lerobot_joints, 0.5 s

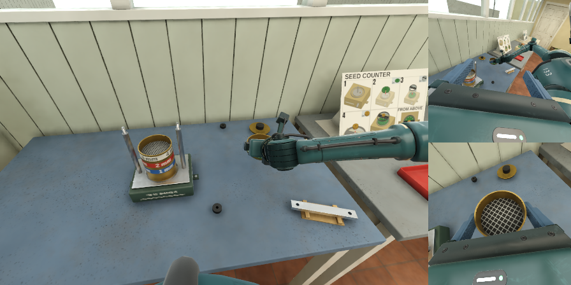R joints 89 50 -113 115 21 -69 -78, 553 -232 140, 79 -15 -59, -19 -98 -1, 99. L joints 18 54 60 134 -48 87 1, 239 271 491, 50 -85 -16, -86 -50 -3, 110. Torso joints 458. Base. Head -8 40. Camera 113 -12 545, 76 -11 -64, -14 -99 0
{"right_j1.pos": 89.4, "right_j2.pos": 49.6, "right_j3.pos": -112.8, "right_j4.pos": 115.4, "right_j5.pos": 21.3, "right_j6.pos": -68.7, "right_j7.pos": -78.3, "right_grip.pos": 90, "left_j1.pos": 17.9, "left_j2.pos": 54.5, "left_j3.pos": 60.0, "left_j4.pos": 134.3, "left_j5.pos": -47.9, "left_j6.pos": 87.1, "left_j7.pos": 1.1, "left_grip.pos": 100, "t1.pos": 457.8, "forward.pos": 0.0, "left.pos": 0.0, "turn_left.pos": 0.0, "pan.pos": -7.9, "tilt.pos": 40.1}

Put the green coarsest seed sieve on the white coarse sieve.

{"right_j1.pos": 92.9, "right_j2.pos": 35.8, "right_j3.pos": -107.3, "right_j4.pos": 124.1, "right_j5.pos": 29.6, "right_j6.pos": -86.3, "right_j7.pos": -74.1, "right_grip.pos": 77, "left_j1.pos": 17.9, "left_j2.pos": 54.5, "left_j3.pos": 60.1, "left_j4.pos": 134.2, "left_j5.pos": -47.9, "left_j6.pos": 87.2, "left_j7.pos": 1.0, "left_grip.pos": 100, "t1.pos": 457.9, "forward.pos": 0.0, "left.pos": 0.0, "turn_left.pos": 0.0, "pan.pos": -7.9, "tilt.pos": 40.1}
